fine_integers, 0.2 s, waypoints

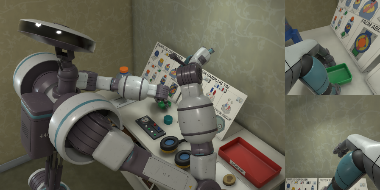R 642 -70 560, 39 74 -55, 89 -15 43, 119, tips 21 -14 152, 30 130 154, 6 130 155. L 782 273 36, 39 -2 -92, -6 -100 0, 50, tips 21 -22 153, 33 -93 155, 9 -93 154. Camera -253 -874 1193, 49 65 -58, 80 -60 0
64182,-7032,55996,-17647,-18583,-13338,11900,2130,-1356,15192,2995,12960,15360,575,13027,15451,78236,27285,3554,30658,-937,6272,4976,2139,-2245,15330,3345,-9255,15488,858,-9269,15436

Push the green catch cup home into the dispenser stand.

64128,-7014,56053,-17639,-18592,-13349,11900,2124,-1353,15192,2996,12954,15362,572,13023,15453,74963,27257,6353,30641,-938,6251,3528,2266,-3937,15096,3266,-8333,15358,870,-8525,15238
